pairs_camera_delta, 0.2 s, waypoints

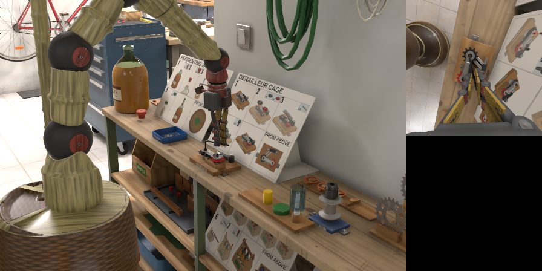R 53 16 1725, 3 93 37, 63 -30 71, 7. Base. Camera 708, -1 -94 -35

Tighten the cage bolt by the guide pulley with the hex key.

position x=-14 y=+9 z=-15 rotation rx=-1.1 ry=+15.1 rz=+7.0 grip=-7 | base forward=+0 left=+0 turn_left=+0.0
